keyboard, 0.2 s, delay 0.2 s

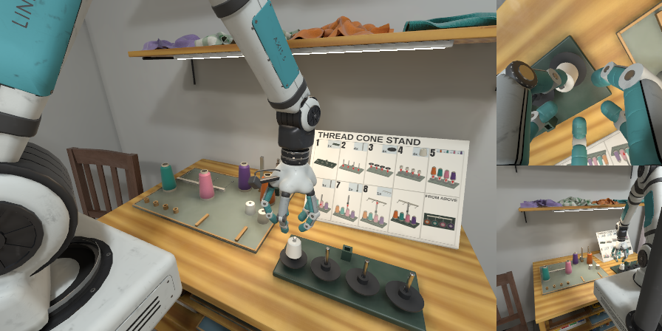R 90 352 445, -3 100 -8, 47 8 88, 54, tips 0 -35 147, 33 -10 147, 21 28 147, -20 28 147, -33 -11 147. Base. Camera 490, -1 42 91, 100 3 0

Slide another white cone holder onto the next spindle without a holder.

> a15 f14 w44 i1 e1 l1
